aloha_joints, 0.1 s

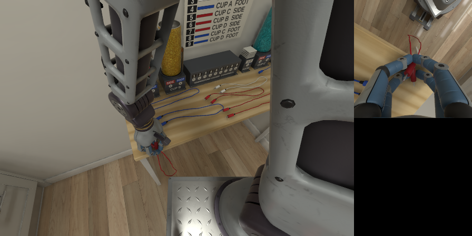R joints -53 20 137 0 29 -92, 504 272 16, -7 -9 -99, -82 57 0, 0, tips 18 -6 146, 18 5 146, -18 12 146, -18 -13 146. Torso joints 353. Base. Head 0 55. Camera 304 190 493, 58 0 -82, 0 -100 0
[-0.931, 0.354, 2.389, -0.002, 0.511, -1.599, 0.00, 0.018, -0.006, 0.146, 0.018, 0.005, 0.146, -0.018, 0.012, 0.146, -0.018, -0.013, 0.146, 0.353, 0.000, 0.000, 0.000, 0.000, 0.957]

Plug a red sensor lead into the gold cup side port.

[-0.923, 0.370, 2.362, -0.005, 0.525, -1.604, 0.00, 0.018, 0.005, 0.140, 0.018, -0.015, 0.135, -0.018, -0.007, 0.137, -0.018, 0.005, 0.137, 0.353, 0.000, 0.000, 0.000, 0.000, 0.956]
